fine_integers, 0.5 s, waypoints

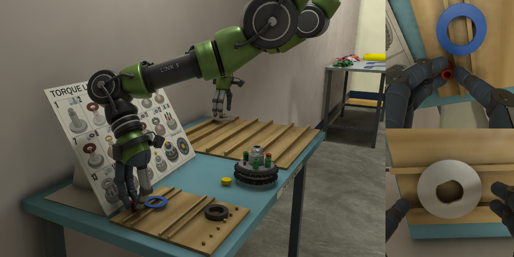R 584 -301 56, 0 0 -100, -3 100 0, 95, tips 0 -57 145, 12 56 147, -12 56 147. L 452 460 33, 0 0 -100, -95 32 1, 5, tips 0 12 147, 12 -11 148, -12 -10 148. Base. Camera 14 1018 392, 46 -85 -28, -88 -47 0
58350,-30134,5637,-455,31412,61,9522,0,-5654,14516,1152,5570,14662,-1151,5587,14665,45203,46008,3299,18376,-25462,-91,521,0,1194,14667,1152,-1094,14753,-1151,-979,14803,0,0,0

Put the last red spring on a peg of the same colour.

58355,-30119,5637,-455,31412,58,9519,0,-5737,14507,1152,5536,14666,-1151,5630,14672,45055,45802,4569,19812,-25025,16,0,0,250,14172,1152,-370,14374,-1151,-270,14341,0,-5,-1
